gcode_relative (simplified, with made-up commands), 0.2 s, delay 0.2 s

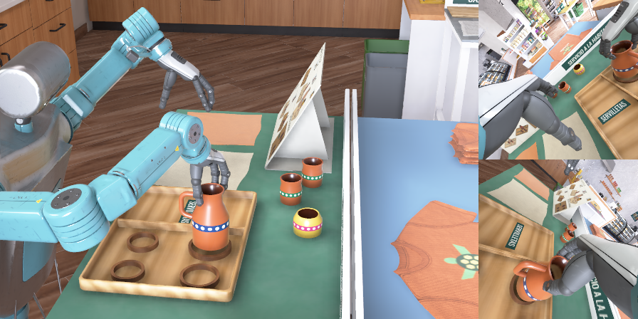R 585 -12 151, 0 0 -100, 43 90 0, 45, tips 15 14 124, 21 72 125, 4 75 126. L 483 229 265, 0 0 -100, -100 0 0, 96, tips 15 12 123, 21 -106 124, 4 -106 125. Base. Camera 851 -1313 866, -14 89 -43, 99 14 -1

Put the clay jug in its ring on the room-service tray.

T1 G91 G1 X-0.5 Y-0.7 Z-8.3 A0.0 B0.0 C0.0 S29.5
